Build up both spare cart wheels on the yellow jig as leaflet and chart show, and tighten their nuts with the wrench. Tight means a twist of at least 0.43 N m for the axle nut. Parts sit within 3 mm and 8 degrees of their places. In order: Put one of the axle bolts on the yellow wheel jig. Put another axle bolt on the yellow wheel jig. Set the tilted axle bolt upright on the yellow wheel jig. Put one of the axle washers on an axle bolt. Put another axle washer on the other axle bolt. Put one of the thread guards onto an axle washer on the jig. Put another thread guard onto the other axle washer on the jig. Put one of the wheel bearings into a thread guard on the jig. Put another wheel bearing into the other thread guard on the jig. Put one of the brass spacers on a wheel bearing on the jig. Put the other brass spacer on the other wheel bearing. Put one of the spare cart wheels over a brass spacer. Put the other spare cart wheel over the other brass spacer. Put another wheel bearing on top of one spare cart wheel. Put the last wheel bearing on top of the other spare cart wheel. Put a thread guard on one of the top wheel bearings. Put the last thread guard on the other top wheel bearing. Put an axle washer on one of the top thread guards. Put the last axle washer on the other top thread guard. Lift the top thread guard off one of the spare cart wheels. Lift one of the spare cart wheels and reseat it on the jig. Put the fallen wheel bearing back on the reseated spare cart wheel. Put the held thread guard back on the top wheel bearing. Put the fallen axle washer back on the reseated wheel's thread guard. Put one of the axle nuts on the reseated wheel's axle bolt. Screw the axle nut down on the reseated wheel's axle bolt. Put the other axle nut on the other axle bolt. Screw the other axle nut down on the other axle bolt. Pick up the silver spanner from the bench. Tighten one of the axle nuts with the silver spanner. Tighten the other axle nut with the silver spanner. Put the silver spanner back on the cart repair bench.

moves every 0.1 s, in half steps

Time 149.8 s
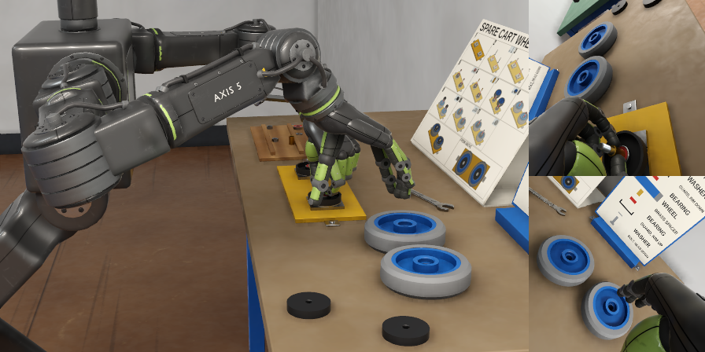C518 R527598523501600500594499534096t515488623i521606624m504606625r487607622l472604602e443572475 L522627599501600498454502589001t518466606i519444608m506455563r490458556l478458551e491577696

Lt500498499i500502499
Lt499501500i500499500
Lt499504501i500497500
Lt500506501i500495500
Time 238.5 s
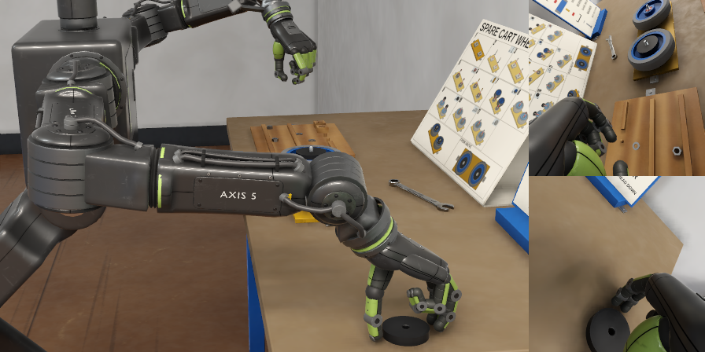C518 R540628486501600501594498534065t515507624i524587626m507586626r490540566l479539559e442574475 L510601710500600500442500582013t517472607i517434608m506456574r490460566l479461560e428572741

Rt500505500i500496500m500495500
Rt500505500i500496500m500495500
Ri500496500m500494500
Rt500504500i500496500m500494499
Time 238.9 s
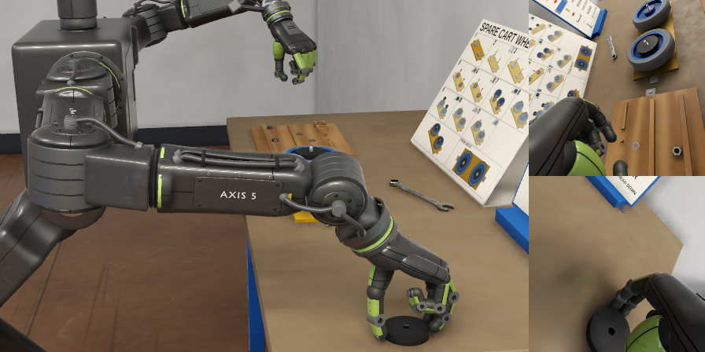C518 R540628486501600501594498534054t515511624i524582626m506580626r490540566l479539559e442574475 L510601710500600500442500582013t517472607i517433608m506456574r490460566l479461560e428572741

Rt500499500i500495500m500499499
Ri500495500
Rt500501500i500500499m500499500
Rt500508500i499499500m500496500r500500499
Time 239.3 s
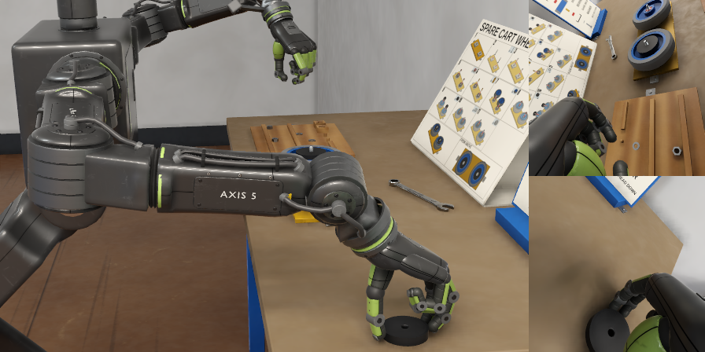C518 R540628486501600501594498534054t515510624i524580625m506579625r490540566l479539559e442574475 L510601710500600500442500582013t517472607i517434608m506456574r490460566l479461560e428572741

Rt501514499i499497500m500494499r500500497l500500498
Rt501515499i499494500m500493499l501500497
Rt501513498r500500497
R499492502t500513498i500492499m500492498r500500497l501501497
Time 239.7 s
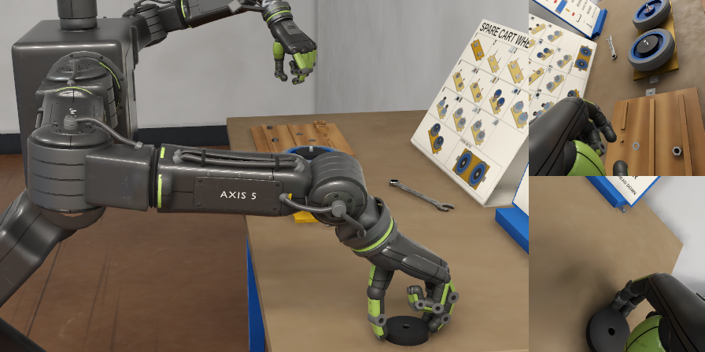C518 R540628486501600501594498534051t516513624i524580626m506579626r490540562l479539556e442574475 L510601710500600500442500582013t517472607i517434608m506456574r490460566l479461560e428572741

R499488502
R499484502t500513499r500500497l500500498
R500486500l500500498
R498490499t501514499r500501497l500500498
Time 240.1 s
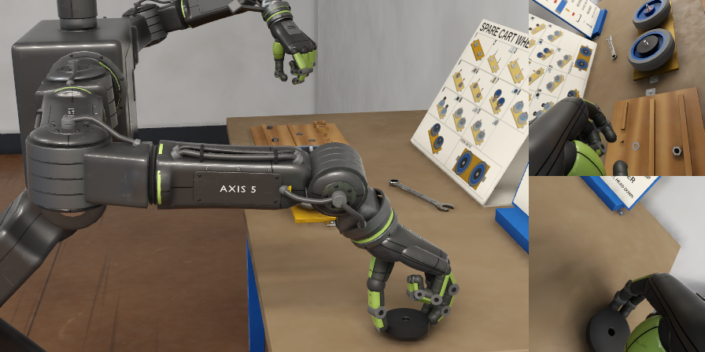C518 R540625486502600501594498534051t515512624i524579625m507578625r491540559l479539553e442574475 L510601710500600500442500582013t517472607i517433608m506456574r490460566l479461560e428572741

hold
R499498502
Ri499494500r499501499l500501499
R499494502
R499468502
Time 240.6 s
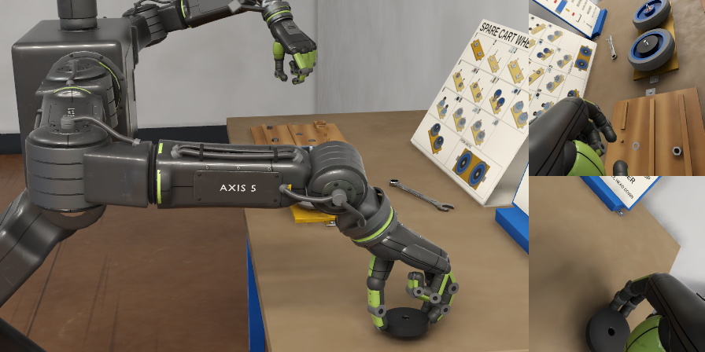C518 R539625486501600501594498534051t515512624i524579626m507578625r490542557l479540552e442574475 L510601710500600500442500582013t517472607i517433608m506456574r490460566l479461560e428572741

R498436509i499494499r500501499l500501499
R495416526500498500500
R492412547500496500500
R489428572500494500500
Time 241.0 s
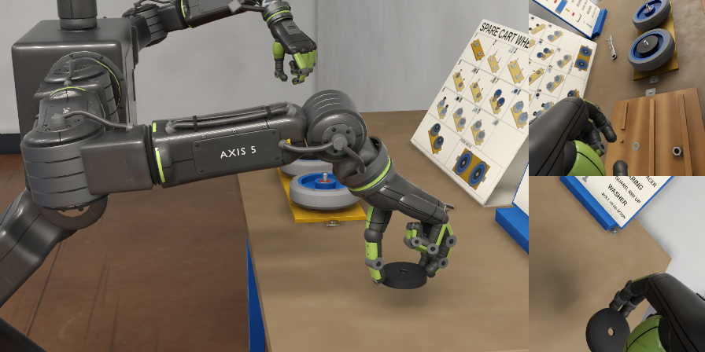C518 R538609491502600501593498535051t515512624i524579625m507578625r490542556l478541551e442573475 L510601710500600500442500582013t517472607i517433608m506456574r490460566l479461560e428572741

R487452590499492502500
R486476602499492502500
R485490606500492500500
R484498608502490501500
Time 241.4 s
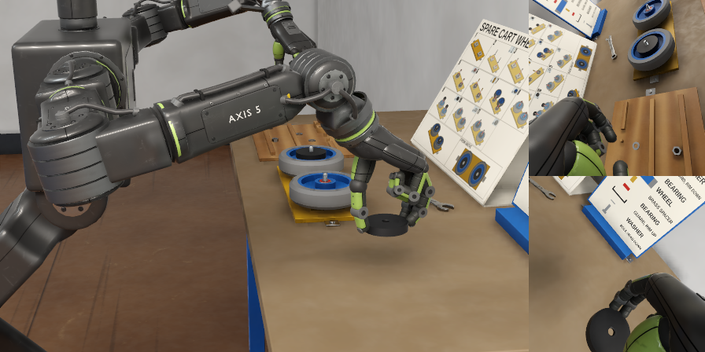C518 R535602513501600500591499541051t515512624i524579625m507578625r490542556l478541551e445572475 L510601710500600500442500582013t517472607i517434608m506456574r490460566l479461560e428572741

R483500605502490501500
R483500605502492501500
R482498607501492498500e539484512 Le500502500
R484498608501490498500
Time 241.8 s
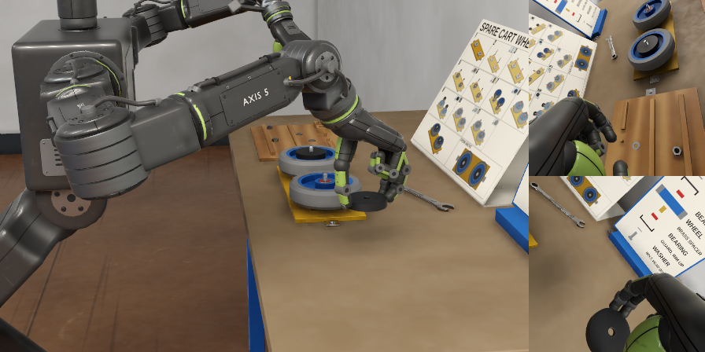C518 R531603536501600501588499547051t515512624i524579625m507578625r490542556l478541551e452570477 L510601710500600500442500582013t517472607i517433608m506456574r490460566l479461560e428572741

R485496606502490501500
R483500605502492501500
R483498605500492500500e564480531
R483498605500492500500e570476540
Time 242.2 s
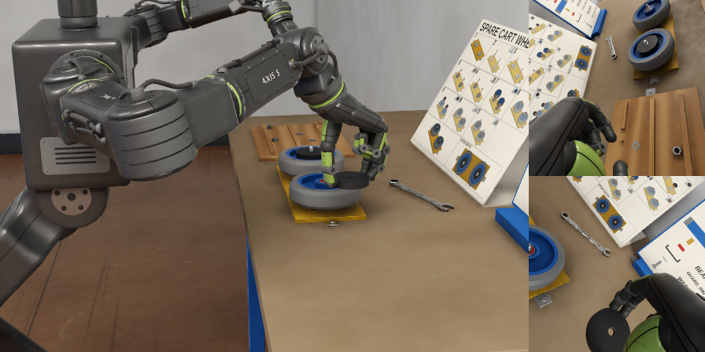C518 R528603560500600501585500553051t515512624i524579625m507578625r490542556l478541551e466566483 L510602710500600500442500582013t517472607i517434608m506456574r490460566l479461560e428573741

R482498607502490501500e572478547
R482498607503490500500e572480554
R483498605501492498500
R482500604500492500500
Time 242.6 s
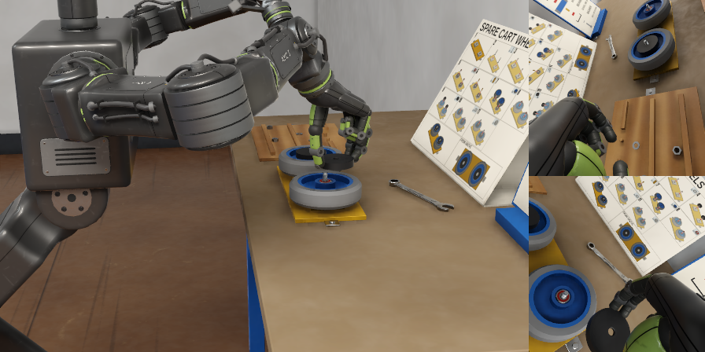C518 R524603584500600501581500559051t515512624i524579625m507578625r490542556l478541551e482562495 L510602710500600500442500582013t517472607i517433608m506456574r490460566l479461560e428573741

R484504598502492501500
R487520570503494500500
R491536538501496498500
R496526512
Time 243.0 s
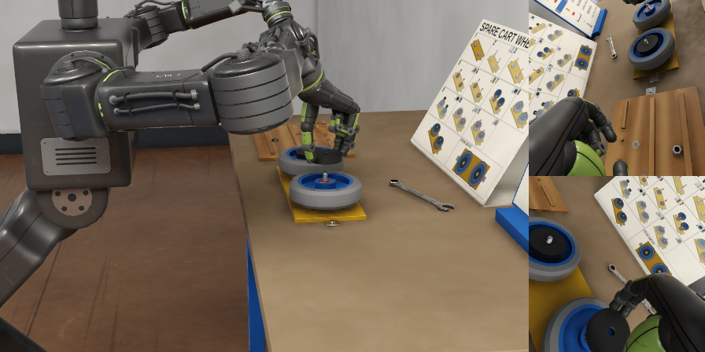C518 R522607600499600501578500562051t515512624i524579625m507578625r490542556l478541551e492562507 L511602710500600500442500582013t517472607i517434608m506456574r490460566l479461560e428573741

R497508500
hold
hold
hold
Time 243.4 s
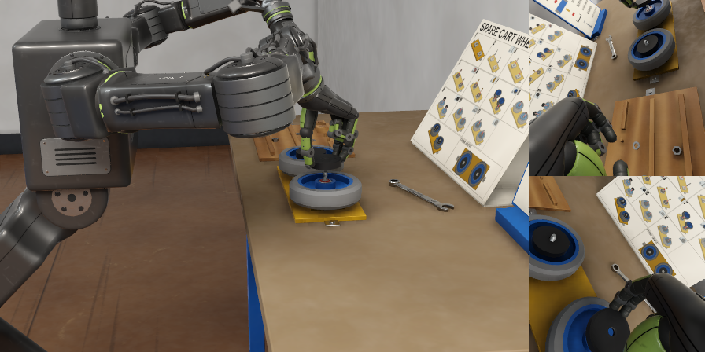C518 R521609600500600501578500562051t515512624i524579625m507578625r490542556l478541551e493562507 L510601710500600500442500582013t517472607i517434608m506456574r490460566l479461560e428573741

hold
hold
R499498494
hold
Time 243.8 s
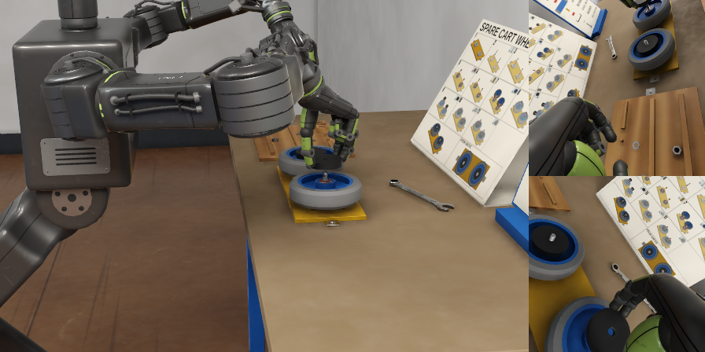C518 R522609600500600501578500562051t515512624i524579625m507578625r490542556l478541551e493563507 L510602710500600500442500582013t517472607i517433608m506456574r490460566l479461560e428573741

hold
hold
R498514499e500498500
R497528498e502508501
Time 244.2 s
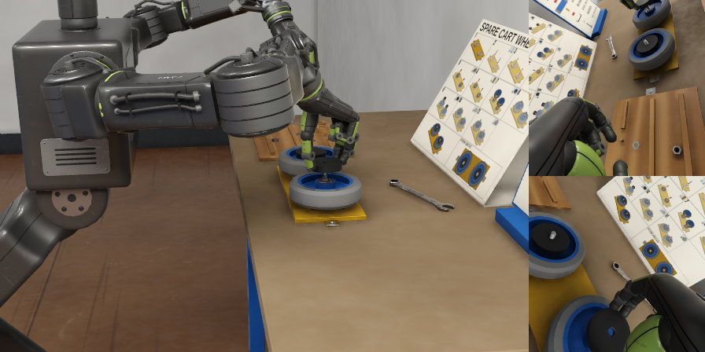C518 R522611600500600501578500562051t515512624i524579625m507578625r490542556l478541551e493562507 L510602710500600500442500582013t517472607i517433608m506456574r490460566l479461560e428573741

R497528498
R497520498
R498516499
R498512499
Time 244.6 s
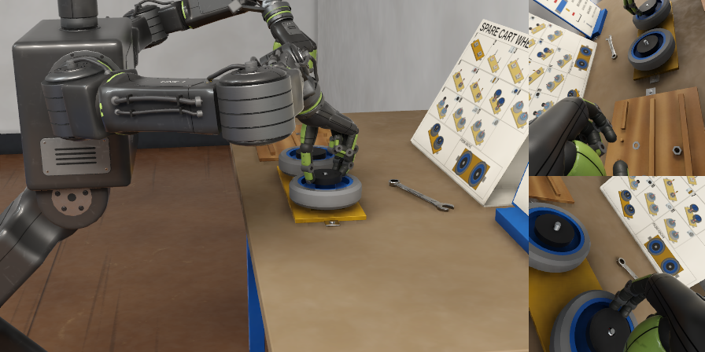C518 R522616600500600501578500562051t515512624i524579625m507578625r490542556l478541551e493565507 L510602710500600500442500582013t517472607i517433608m506456574r490460566l479461560e428573741

R498506499
hold
hold
Rt501511499i500495499m500494499 Lt500501500
Rt500504500i500498500m500498500
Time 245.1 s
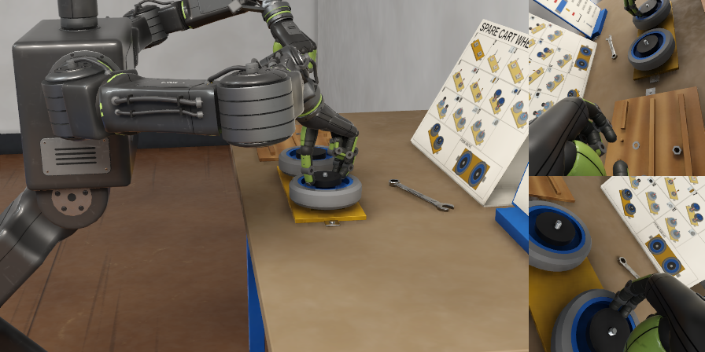C518 R522616600500600501578500562051t515512624i524579625m507578625r490542556l478541551e493566507 L510602710500600500442500582013t517473607i517433608m506456574r490460566l479461560e428573741

Rt500499500i500501500m500501500
Rt500497500i500503500m500503500
Rt500495500i500505500m500505500
Rt500495500i500506500m500507500r500500503l500500503
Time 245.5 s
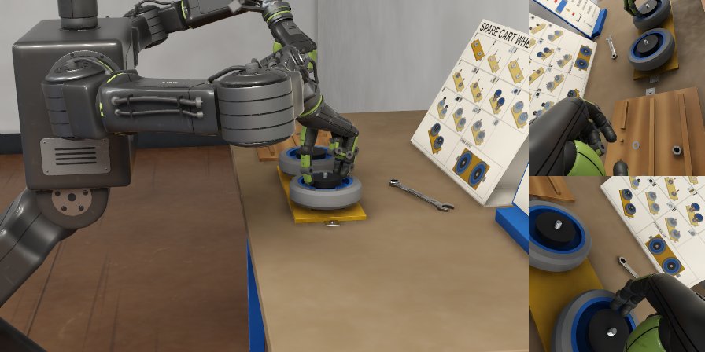C518 R522616600500600501578500562058t515509624i524582625m507582625r490542556l478541551e493566507 L510602710500600500442500582013t517473607i517433608m506456574r490460566l479461560e428573741

Rt500498500m500505500r500499504l500499503
Rr500500505l501498506
R498494496r500500504l500500503 L501500496
R498466496r500500503l500500503 L512510487498506499500
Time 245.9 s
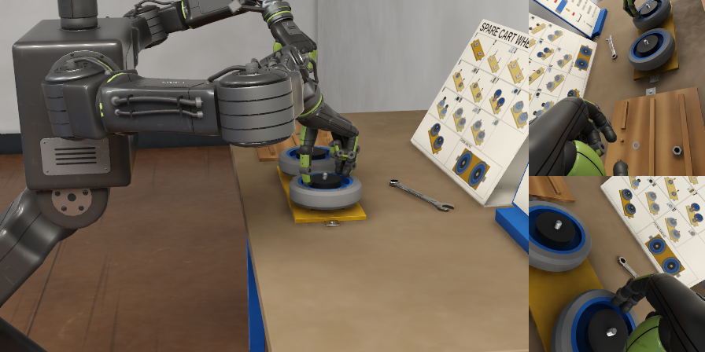C518 R522616600500600501578500562065t515507624i524587625m507586625r490542562l478540556e493566507 L511602710500600500442500582013t517473607i517433608m506456574r490460566l479461560e428573741

R500436493 L528524476498510499500
R500420473500504500500r500500502l500500502 L540542470498514499500e544504495
R503420447500506500500 L543556467498514499500
R504444418500510500500 L534564471498512499500
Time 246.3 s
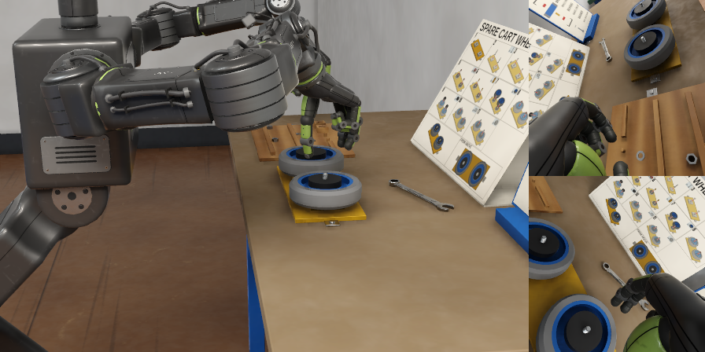C518 R522601594500600501580499560065t515507624i524587625m507586625r490542564l478540558e489559503 L519611704500600498450502587013t517473607i517433608m506456574r490460566l479461560e436574740

R504472398500512500500r500499501l501499501 L523568480500508500500
R505490391500512500500 L511558488501504498500
R508496390500514500500r500499501 L504542495
R506500389499514502500r500499501 L500522497
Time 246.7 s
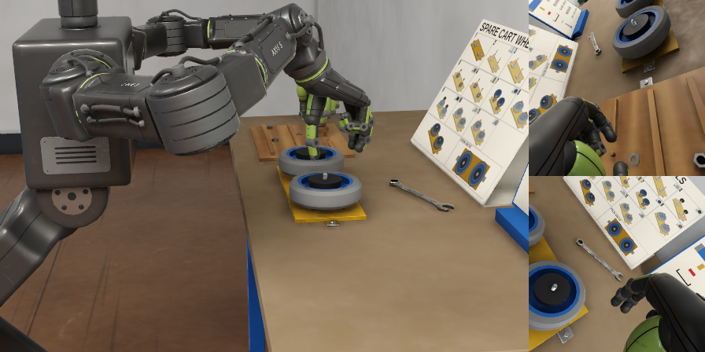C518 R524597572500600502585499552065t515507624i524587625m507587625r490541565l479539559e473563488 L522624702500600498454502589013t517473607i517434608m506456574r490460566l479461560e440578739

R506500389497514500500 L498506499
R508498390498514499500
R508498390500512500500
R506498389500512500500
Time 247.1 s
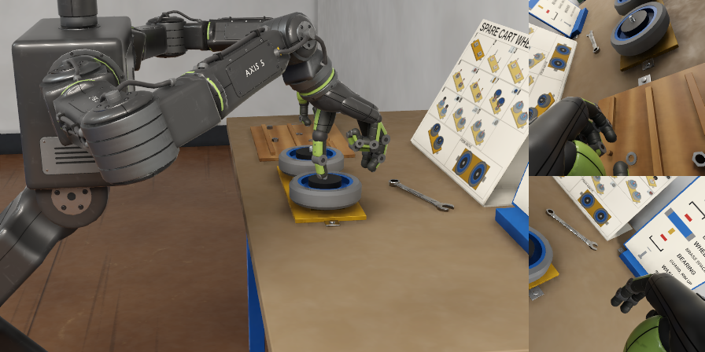C518 R526597547500600502590499544065t515507624i524587625m507587625r490540566l479539559e456568479 L522625702501600498454502589013t517473607i517433608m506456574r490460566l479461560e440578739

R507498395498514499500
R505498411498512499500
R503500432499508502500
R502500464
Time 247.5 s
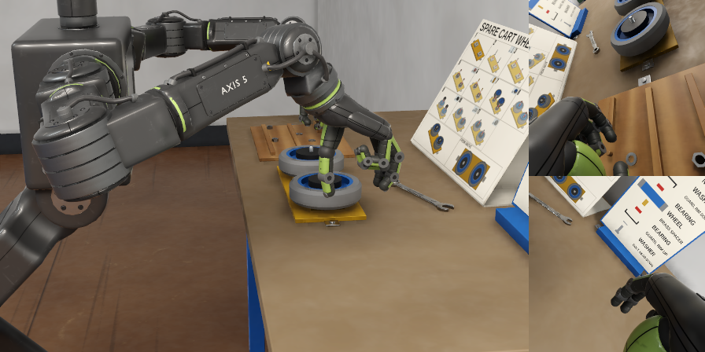C518 R527597528501600501593499536065t515507624i524587625m507587625r490540566l479539559e445570476 L522625701501600498454502589013t517473607i517433608m506456574r490460566l479461560e440578739

R500498490
hold
hold
hold
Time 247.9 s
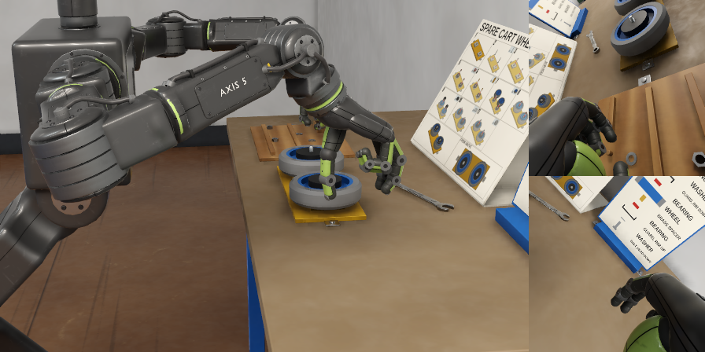C518 R527597527500600501593499536065t515507624i524587625m507587625r490540566l479539559e445570476 L522625701501600498454502589013t517473607i517433608m506456574r490460566l479461560e440578739

hold
R499498502 L497498500
hold
R499498502 L497498500
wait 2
L498514499
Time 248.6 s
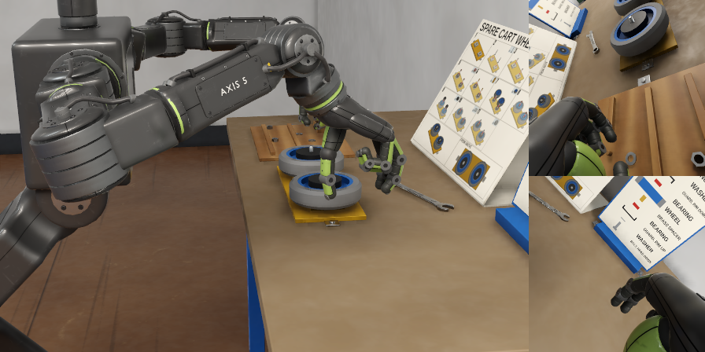C518 R527597527500600501593499536065t515507624i524587625m507587625r490540566l479539559e445570476 L522625701501600498454502589013t517473607i517433608m506456574r490460566l479461560e440578739

L498528499
L497532500
L499526502
L500518500
